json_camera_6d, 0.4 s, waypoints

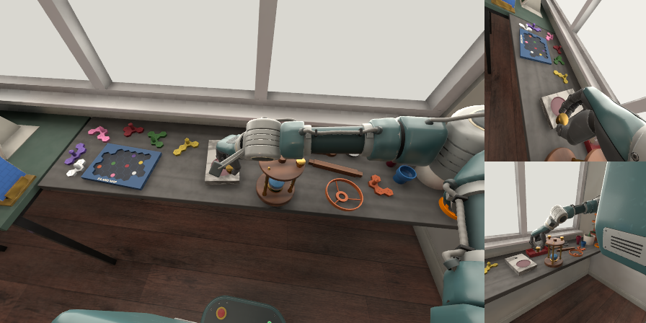R -35 17 601, 1 59 81, -62 -63 47, 19, tips 15 29 124, 24 63 125, 6 63 125, -10 42 56, -22 42 51. Base. Camera 660, 0 -60 -80
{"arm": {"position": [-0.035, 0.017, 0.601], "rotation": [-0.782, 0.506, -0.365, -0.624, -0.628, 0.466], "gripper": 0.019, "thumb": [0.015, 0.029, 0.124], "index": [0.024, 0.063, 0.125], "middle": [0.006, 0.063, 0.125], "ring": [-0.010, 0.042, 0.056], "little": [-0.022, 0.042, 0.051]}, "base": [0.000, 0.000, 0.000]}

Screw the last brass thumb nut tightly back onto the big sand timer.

{"arm": {"position": [-0.013, 0.007, 0.587], "rotation": [-0.351, 0.753, -0.556, -0.936, -0.281, 0.211], "gripper": 0.004, "thumb": [0.015, 0.040, 0.121], "index": [0.023, 0.056, 0.123], "middle": [0.006, 0.058, 0.123], "ring": [-0.011, 0.043, 0.056], "little": [-0.022, 0.042, 0.051]}, "base": [0.000, 0.000, 0.000]}
